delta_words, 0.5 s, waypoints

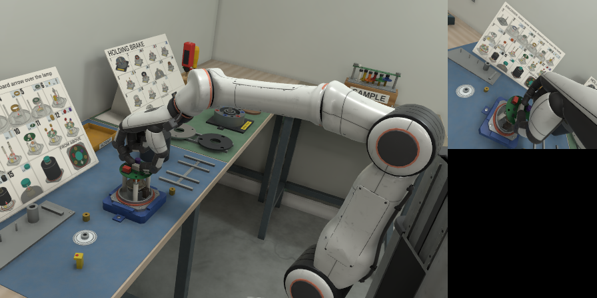R -145 527 866, -7 100 3, -91 -8 41, 5, tips 24 47 154, 25 85 156, 9 64 89, -14 60 80, -31 59 73. Base. Camera 1489, 6 45 89, 99 -14 0

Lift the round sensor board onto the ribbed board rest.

R right 48 up 10 away 65 tipaway 0 close 5t504524488i505478487m500500500r500500500l501500500 B500500500
